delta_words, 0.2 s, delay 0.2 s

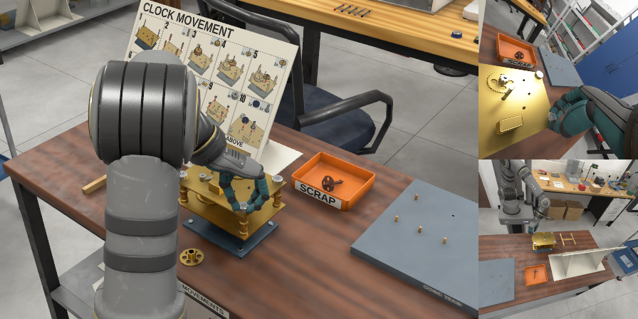R 2 583 712, 0 100 0, 100 0 -7, 9, tips 10 29 104, 20 50 105, 7 50 105. Base. Camera 702, 0 57 82, 100 1 0

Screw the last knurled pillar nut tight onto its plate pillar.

R away 1 ccw 8 open 2t500499500i499502500m500502500 B500500500
